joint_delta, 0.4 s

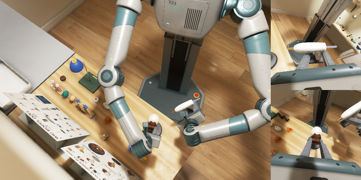R joints 64 4 -83 51 -84 105 -133, 538 -15 154, -64 -2 -77, -3 100 0, 32. L joints 61 33 -90 92 -63 96 -68, 368 143 193, -82 -14 -55, -50 64 59, 47. Torso joints 869. Base. Camera 978 92 1423, -44 -18 -88, -32 95 -3

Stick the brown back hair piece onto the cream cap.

R497503500509502501500492 L500500500500500500500499 B500500500
